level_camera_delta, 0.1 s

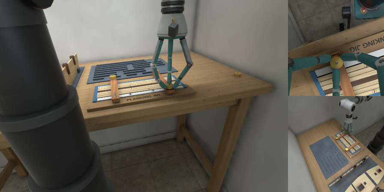R 74 205 441, 0 100 0, -80 0 60, 24, tips 0 -17 199, 17 9 200, -16 10 199. Base. Camera 1070, -3 49 87, 100 6 0

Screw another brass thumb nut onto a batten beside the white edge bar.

R499500500500500500505t500496500i504502500m498501500 B500500500
